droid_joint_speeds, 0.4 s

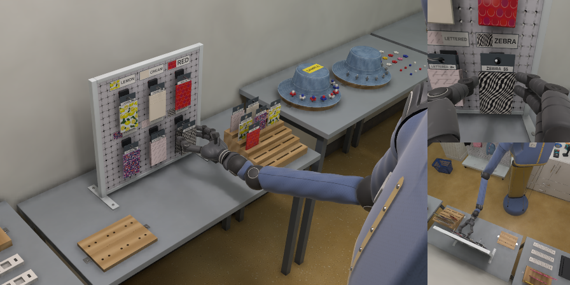R joints 3 34 0 72 21 0 128, 847 -813 927, 89 -46 -1, -46 -89 -2, 73, tips 0 -52 177, 15 43 178, -15 43 178. Torso joints 914. Base. Camera 221 834 2076, 26 -79 -56, -94 -34 5

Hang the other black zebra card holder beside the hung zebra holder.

[0.14, 0.00, -0.06, -0.18, -0.02, 0.07, 0.02, 0.62, 0.000, 0.000, 0.000, 0.000, 0.000, 0.000, 0.000, 0.000, 0.000, 0.000, 0.000, 0.000, 0.000]
